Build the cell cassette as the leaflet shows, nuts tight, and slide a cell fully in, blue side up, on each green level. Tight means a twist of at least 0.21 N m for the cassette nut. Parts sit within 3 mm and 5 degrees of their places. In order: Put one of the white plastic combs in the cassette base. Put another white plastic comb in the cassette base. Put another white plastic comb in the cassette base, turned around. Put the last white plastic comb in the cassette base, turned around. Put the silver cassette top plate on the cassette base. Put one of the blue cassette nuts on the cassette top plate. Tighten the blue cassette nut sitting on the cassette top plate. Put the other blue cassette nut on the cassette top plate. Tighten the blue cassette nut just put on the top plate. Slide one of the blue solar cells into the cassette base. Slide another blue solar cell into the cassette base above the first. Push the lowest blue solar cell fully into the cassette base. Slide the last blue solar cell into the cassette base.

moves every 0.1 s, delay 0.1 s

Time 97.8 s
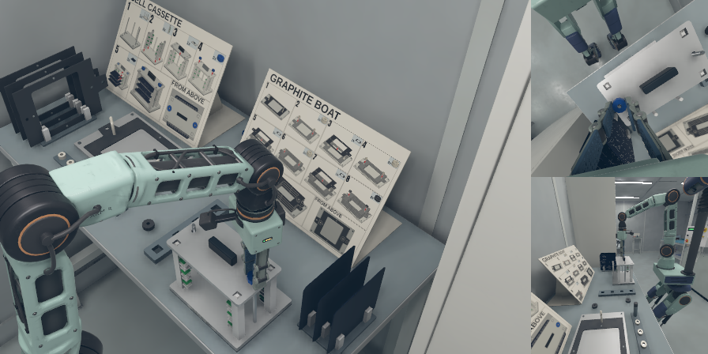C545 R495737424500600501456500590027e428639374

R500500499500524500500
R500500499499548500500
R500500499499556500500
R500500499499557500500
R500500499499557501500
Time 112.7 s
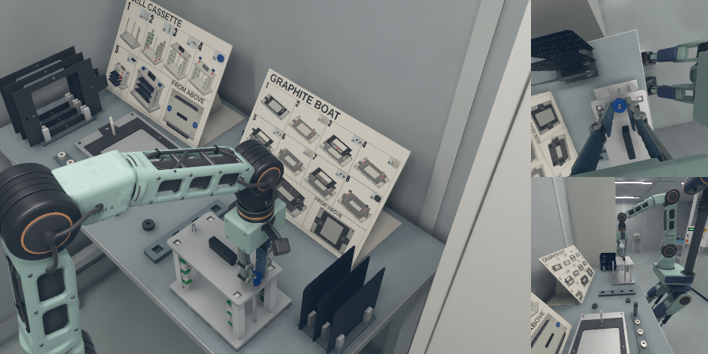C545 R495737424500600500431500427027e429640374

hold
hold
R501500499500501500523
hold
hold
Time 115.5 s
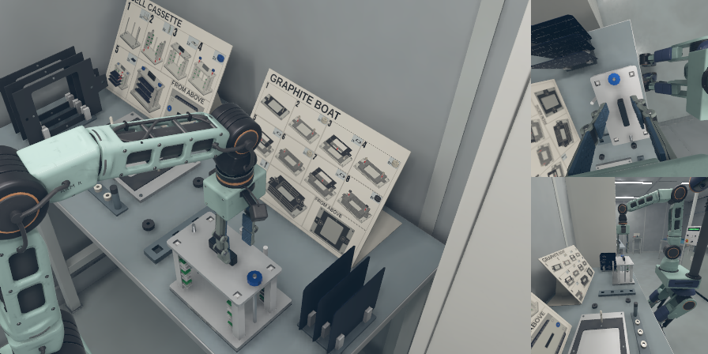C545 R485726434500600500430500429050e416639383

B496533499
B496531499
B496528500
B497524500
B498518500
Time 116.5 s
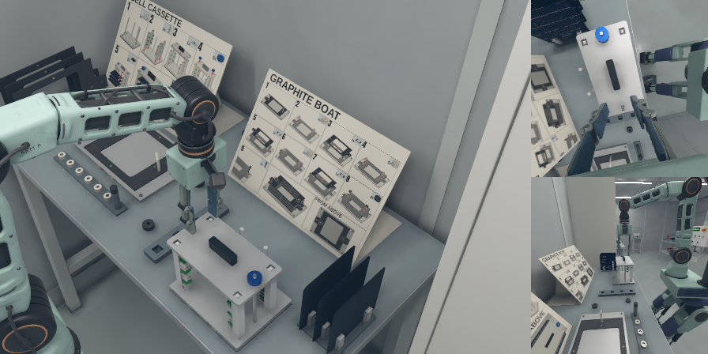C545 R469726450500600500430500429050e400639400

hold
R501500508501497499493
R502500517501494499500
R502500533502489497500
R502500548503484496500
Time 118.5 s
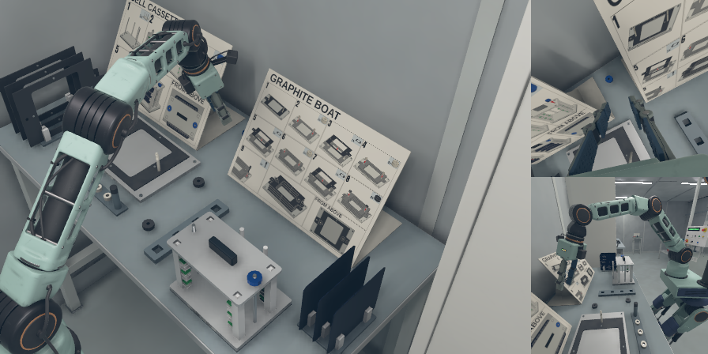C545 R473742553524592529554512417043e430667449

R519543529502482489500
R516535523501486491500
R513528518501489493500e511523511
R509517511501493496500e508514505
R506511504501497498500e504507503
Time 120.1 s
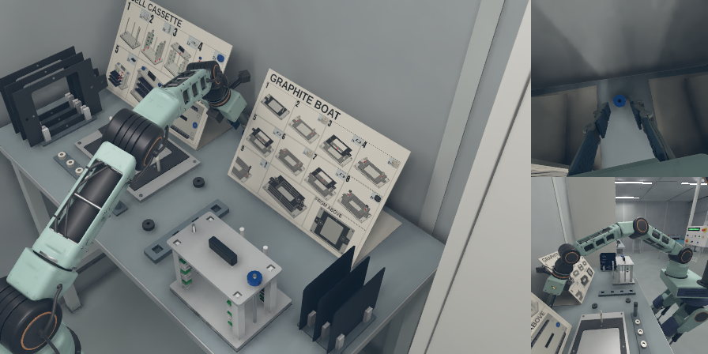C545 R486771572530587540580500439043e438690463

R504510504
R501503502
R500501501
R500501501
R500500500500500500460
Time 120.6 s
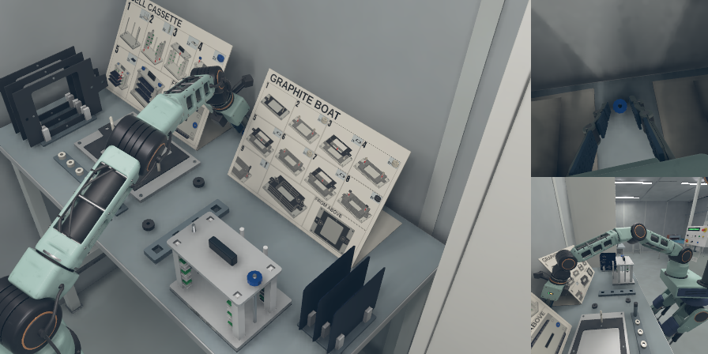C545 R487775574531587539579500439043e439695466

R500500500500500500460
R500500500500500500460
hold
hold
hold
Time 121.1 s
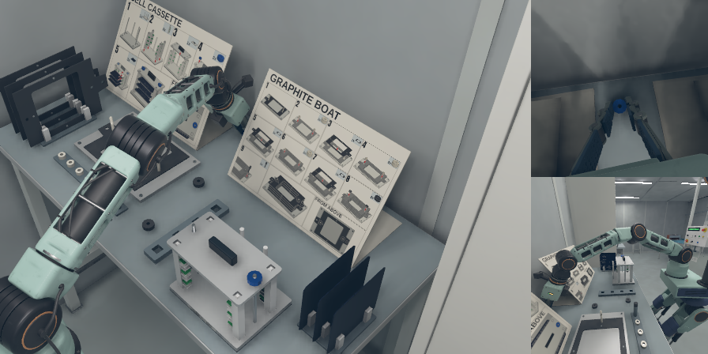C545 R487775574531587539579500439027e439695466

hold
hold
R498494497
R496486494
R492474488
R488465483500499501500
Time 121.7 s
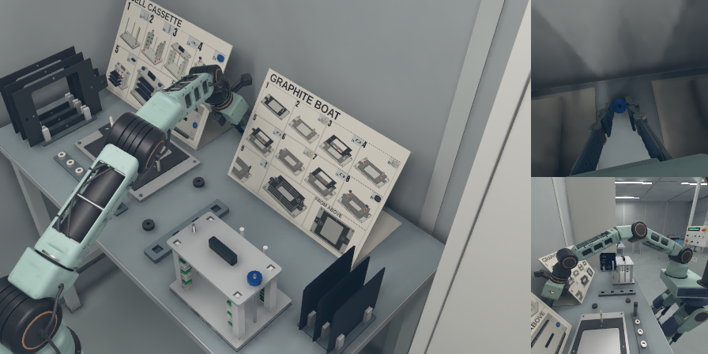C545 R486773573531587540580499439027e438692465

R484461477500494501500
R481462470499488501500
R477463462499479501500
R473463456499473501500e515462440
R472462452500470501500
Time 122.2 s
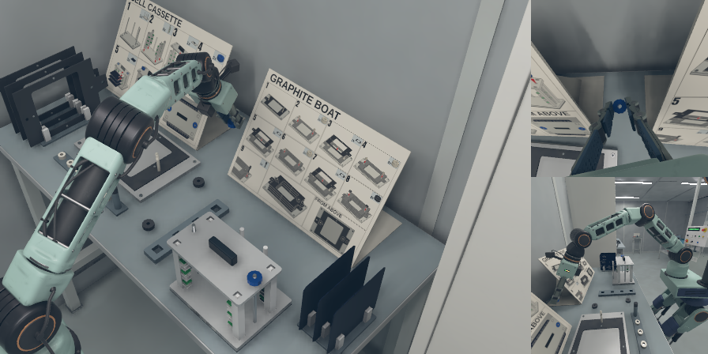C545 R477753559523586545589499454027e438669447

R472462451500468502500
R473465451499467502500
R477468448499465502500
R483474443500462502500
R490480438500460502500
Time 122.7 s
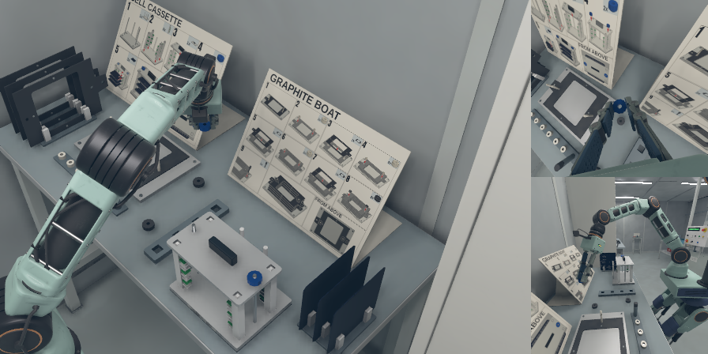C545 R462735532496587550599498511027e444657414

R497488434500458502500e532521455
R503493433500458502500e534528463
R507497433500458501500
R506498434500458501500
R506498433500458501500
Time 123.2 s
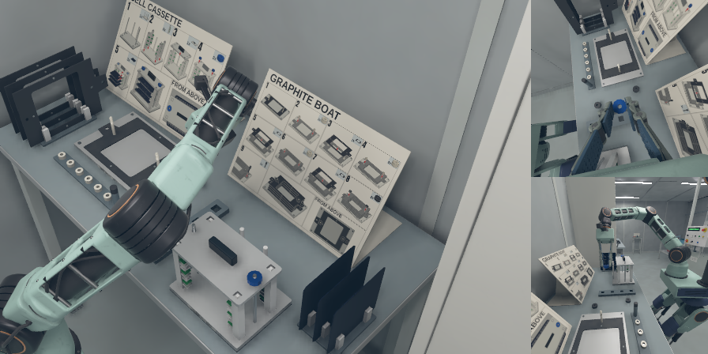C545 R461729497464587533566499575027e458666391

R508498436499460501500
R507499440499463501500
R506499449500468501500
R505500458500474500500
R504501467499479500500
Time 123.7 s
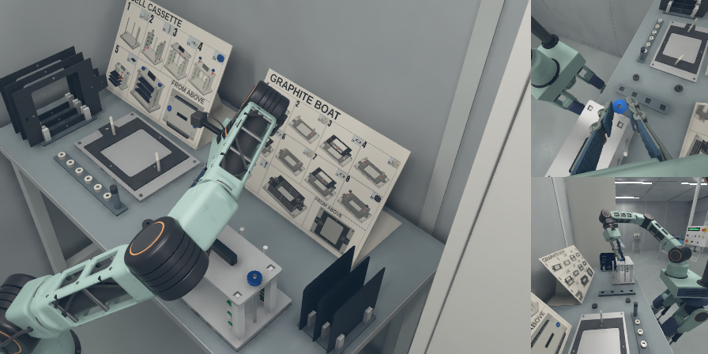C545 R464728465451587502503499600027e465674383

R502504480499487500500
R502507493e505508498
R501505498
R500502500
hold
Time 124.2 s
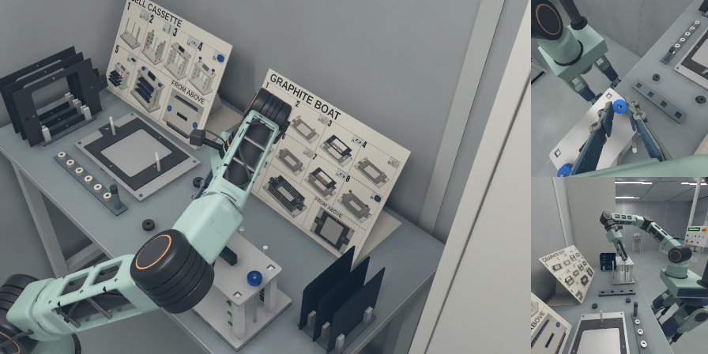C545 R466731455451587492483500599027e467678381

hold
hold
R500502500
R500505500
R500509500
R500511500
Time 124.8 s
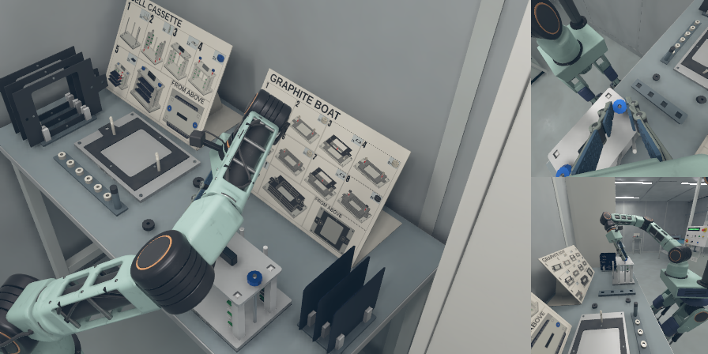C545 R465732455451587492483500599027e467678380

R500510500
R500507500
R500504500
hold
hold
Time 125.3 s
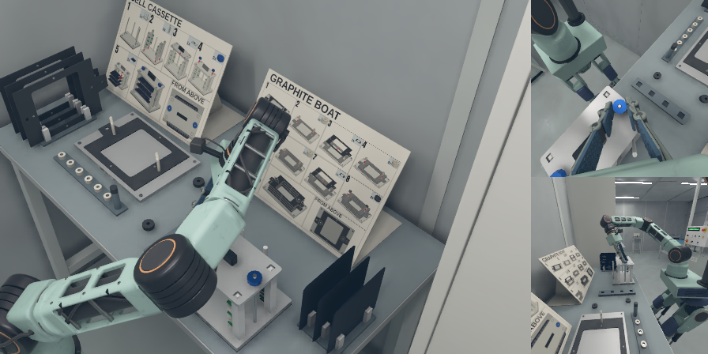C545 R465736455451587492483500599027e468679380

R500502500500500500513
hold
hold
hold
R500500500501498499500
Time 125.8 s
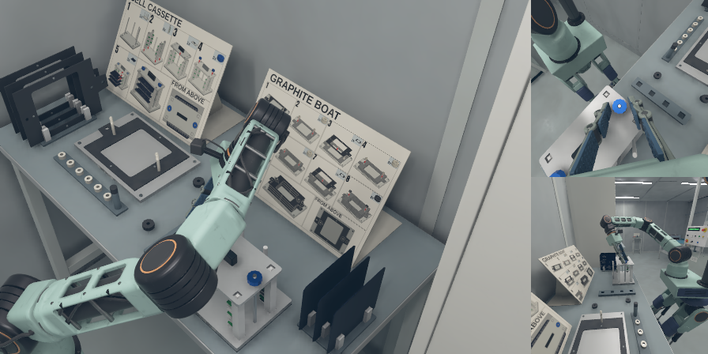C545 R465736455451587492483500599040e468679380

R500500500502495497500
R499500500503491494500
R498500500506485489500
R498500499508481486500
R498500499509479485500
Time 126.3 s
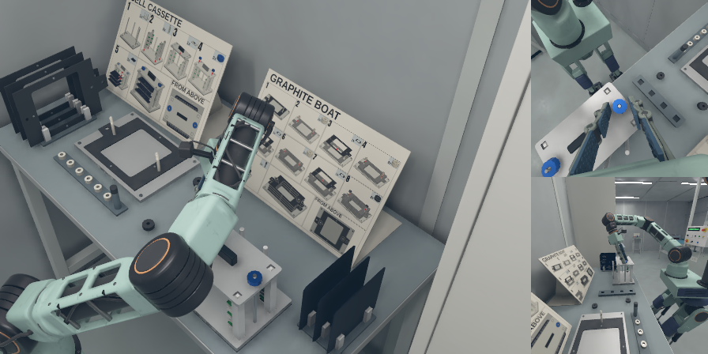C545 R465736455464593490465496594040e466678379

R499500499509478485500
R499500500509479485500
R498500500508482487500
R499500500506485489500e497502486
R499500500504489492500
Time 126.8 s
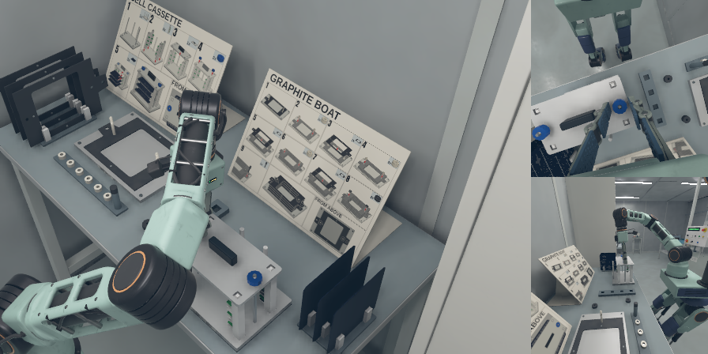C545 R464736455493600497432498574040e461674371

R499500500503493496500
R500500500502496498500
hold
R500500500500500500460
hold
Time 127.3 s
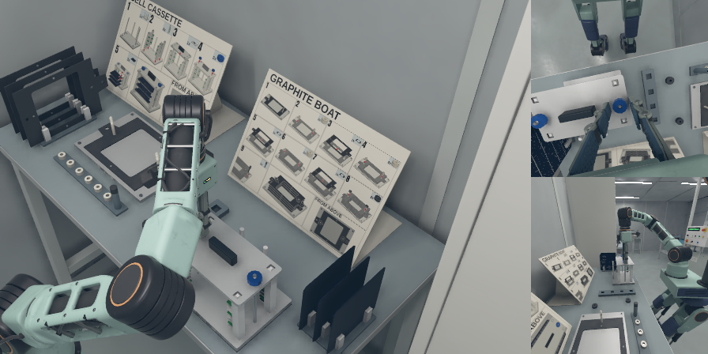C545 R464736455500600500425500567040e461675368

hold
hold
hold
hold
R500500499499524500500
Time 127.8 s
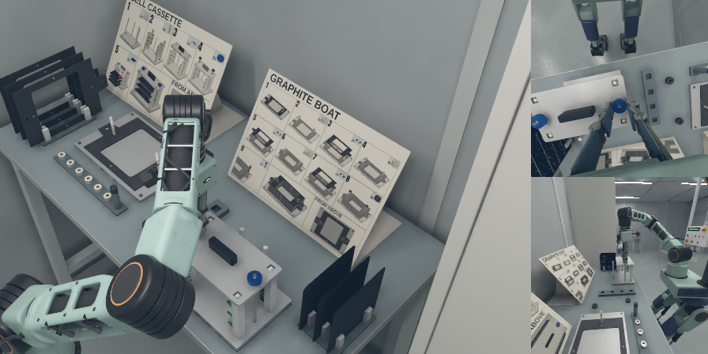C545 R464736455500600500426500567028e461675368

R500500499499549500500
R500500499499559500500
R500499499499559500500
R500499500498559500500
R500499500498560500500
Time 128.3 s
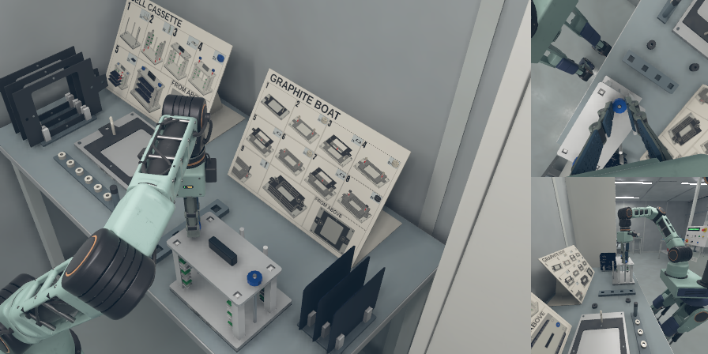C545 R464736455500600501507499600027e449663368

R500499500498558500500
R501498500498558500500
R501498500498559500500
R501498500498559501500
R501498500498558501500
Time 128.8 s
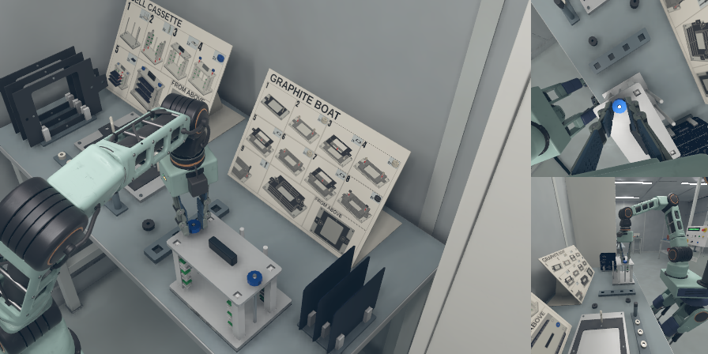C545 R464737455500600501592500539027e428648377

R501498500499558501500
R501497500499559500500
R502497500499558501500
R502497501499559501500
R502497501499559501500
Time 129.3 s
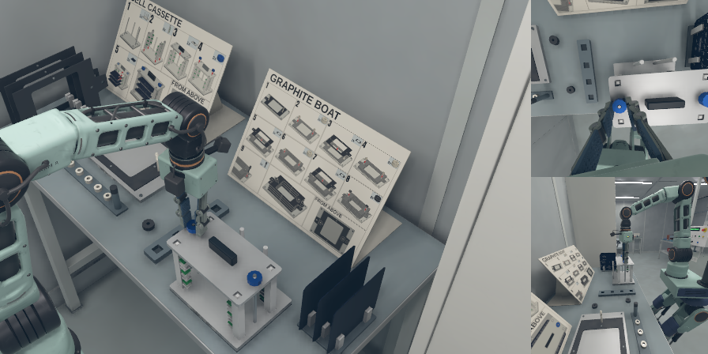C545 R464737455500600501576501435027e408640392

R502497500499559501500
R502496500499558500500
R502496500499558500500
R502496500500558501500
R502497500500558501500
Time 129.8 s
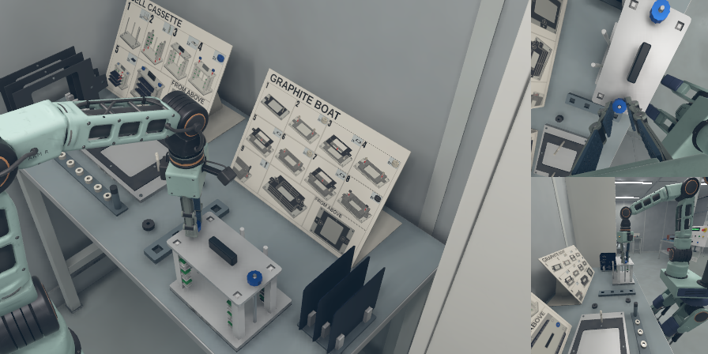C545 R464737455500600500475500403027e402640398

R502497500500557500500
R502496500499558500500
R502496500499556501500
R502497500499550501500
R502497499500544501500
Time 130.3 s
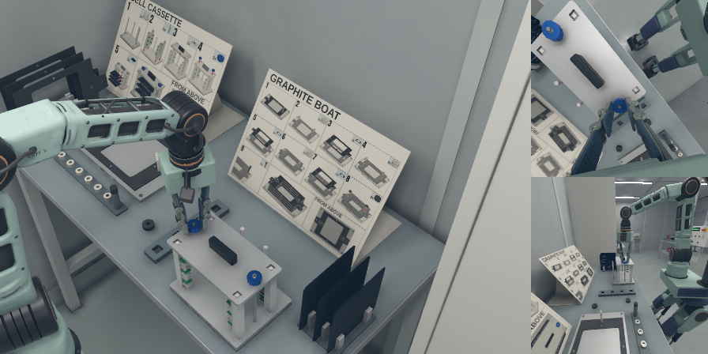C545 R464737455500600500403500475027e402639399

R502497499500537500500
R502497499500534501500
R502497499500531501500
R502497499499527500500
R502497499500523500500
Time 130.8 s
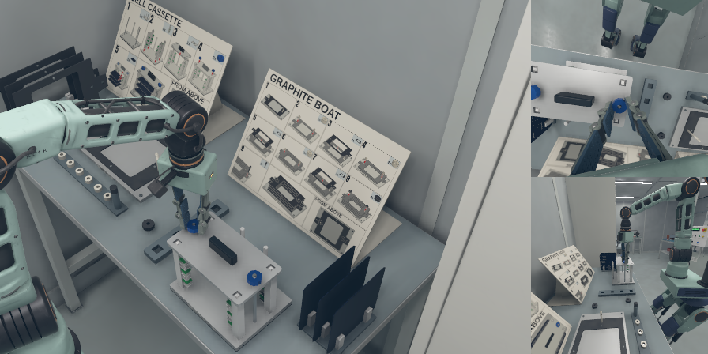C545 R464737455500600500408500540027e402639399

R502497499500519500500
R502497499500511500500
R502497499500504500500
hold
hold
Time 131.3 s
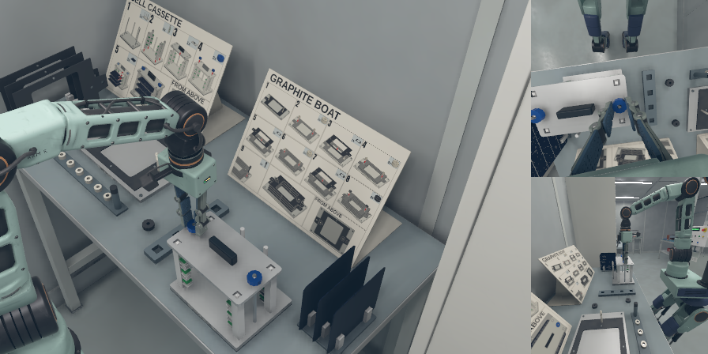C545 R464737455501600500421500561027e402639398

R502497499500499500512
hold
hold
hold
R499500500500495500500
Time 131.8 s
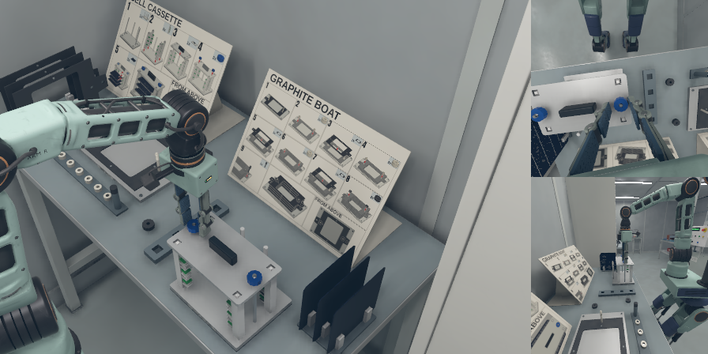C545 R464737455501600500421500561039e402639398

R499500500500476500500e498500503
R500500500500455500500
R500500500500445499500
R499500501501443499500
R500500500501443499500e500500499
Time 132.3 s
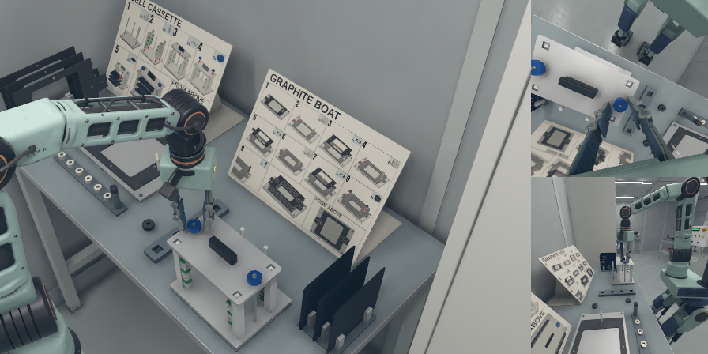C545 R464737455500600500400500498039e401639399

R500500500500444499500
R500500500500443499500
R500500500500443499500
R500500500501444499500e501500499
R500500500501443499500
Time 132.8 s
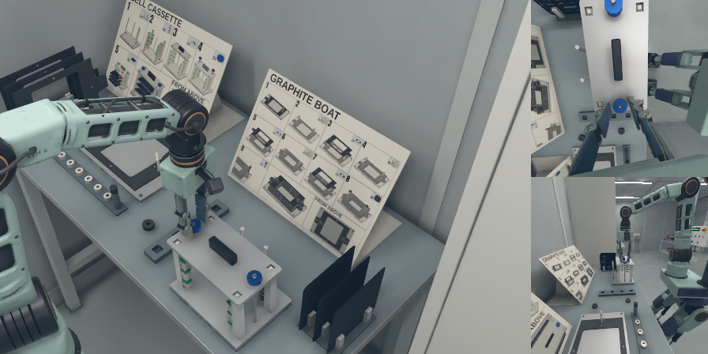C545 R464737455500600500454501411039e402639399

R500500499500443499500
R500500500500444499500e499500502
R500500501500443499500
R500500500500443499500e500500501
R499500500501442499500e499500501
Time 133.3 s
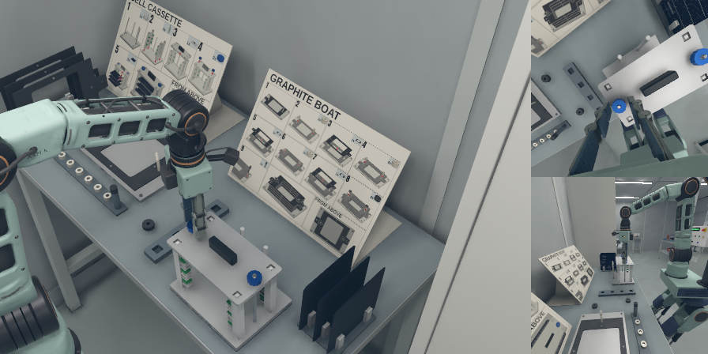C545 R464737455500600500556500417039e402639399

R500500500501443499500
R500501500500443499500
R499500501500444499500
R500500500500444499500
R501500499501443499500e500500501
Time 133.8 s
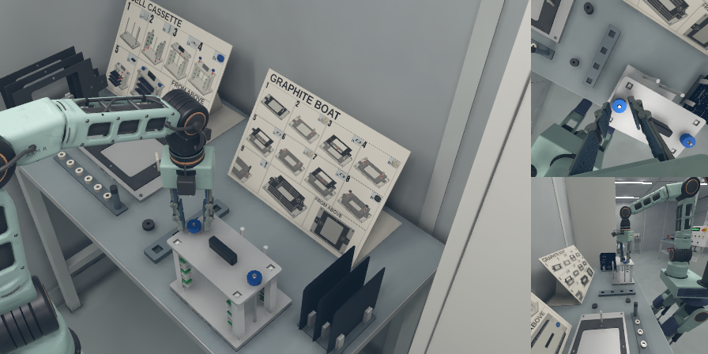C545 R464737455500600500600500509039e401639399

R500500501501442499500
R500500500500443499500e500500499
R500500500500443499500e500500500
R500501500501443499500e502500498
R500501500501443499500
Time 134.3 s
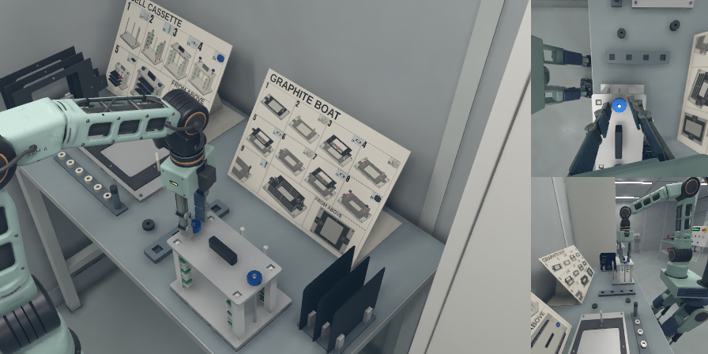C545 R464737455500600500540500592039e402639399

R500501500500444499495e525503474
R500501500500448499500
R500501500500456500462
R500500500500474500500
R500500500500491500500e509503491
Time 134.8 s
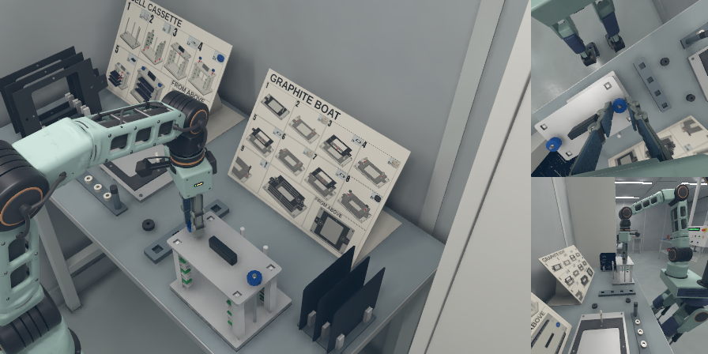C545 R464737456500600500450500586030e414642387

hold
hold
hold
R500500500500525500500
R500500500500550501500
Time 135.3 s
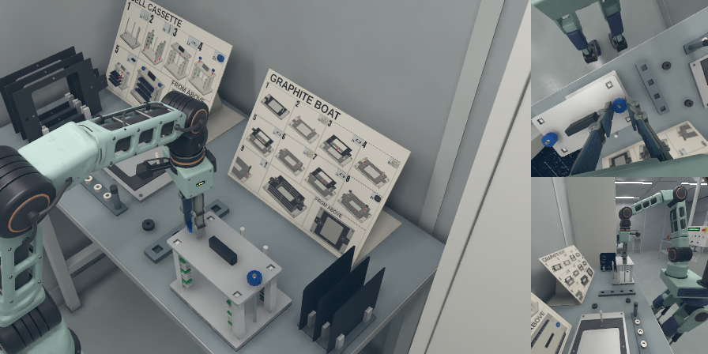C545 R464737456500600500450500587029e417643385

R500500500500559501500e475493523
R500500500499558501500e490497510
R500500500499552501500e497500503
R500499500499545501500e492499508
R500498500499543500500e477497523
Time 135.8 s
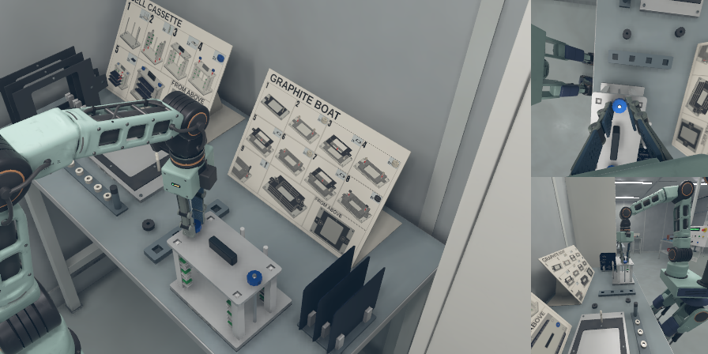C545 R464737455500600501547500588029e408640393

R501498500499549500500
R501498500499555501500e489499513
R501499500499558501500e499500501
R501499500499558501500e501500498
R501499500499559501500e500500499
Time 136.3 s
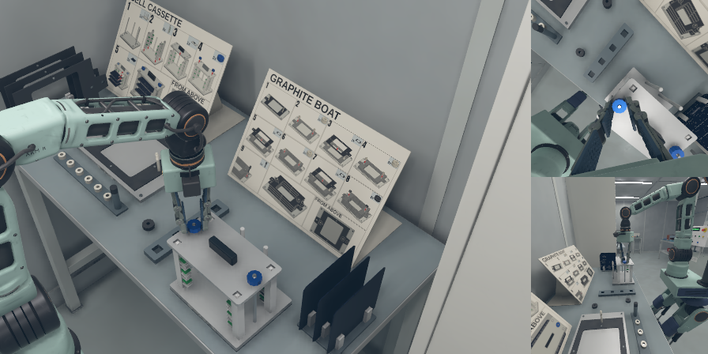C545 R464737455500600501600500509029e401639400

R501499500500558501500e500500498
R501499500500558501500
R501499500500561501500
R501499500500559501500
R501499500500559501500
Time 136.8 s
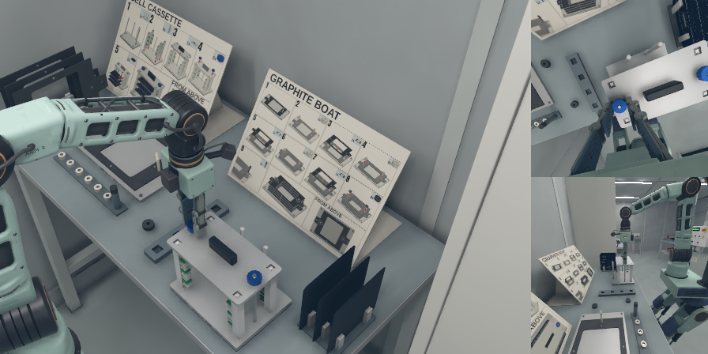C545 R464737455500600500553500415029e401639400

R501499500500558501500
R501499500500558501500
R501499500500558501500
R501499500500559501500
R501499500500558500500e502500495
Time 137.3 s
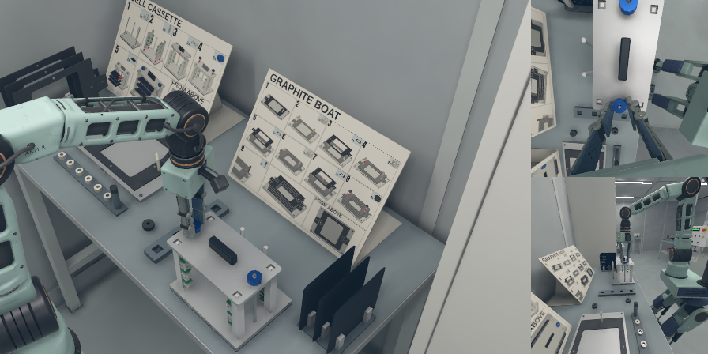C545 R464737455500600500449500414029e401639401

R501499500500559501500
R501499500500559501500
R501499500499558501500
R501499500499554501500
R501499500500545501500
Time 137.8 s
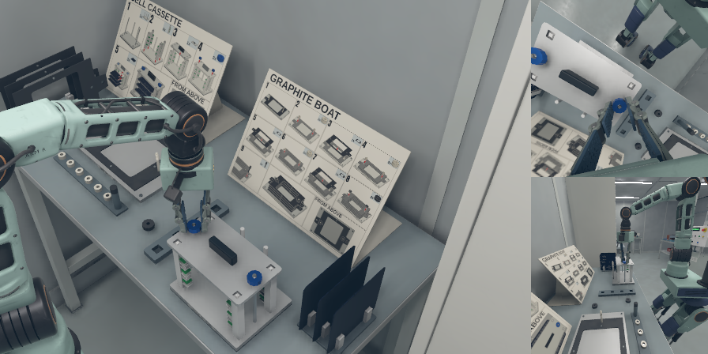C545 R464738455500600500400500506029e401639399

R501499500500526501500
hold
R501499500500501500500
hold
hold
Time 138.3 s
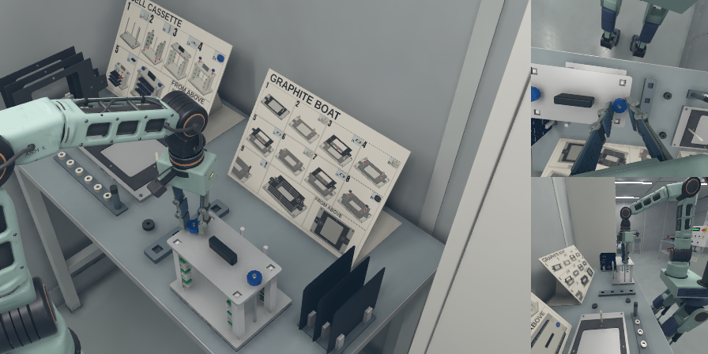C545 R464738455500600500407500538029e401639400

R501499500500499500510
hold
hold
hold
R499500500500494500500
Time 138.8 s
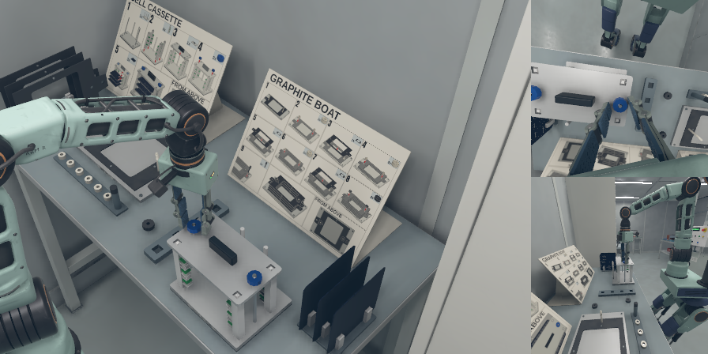C545 R464737455500600500407500537039e401639400

R499500500500473500500
R500500500500453499500
R500500500501444499500
R500500500501441499500
R500500500501442499500e500500500
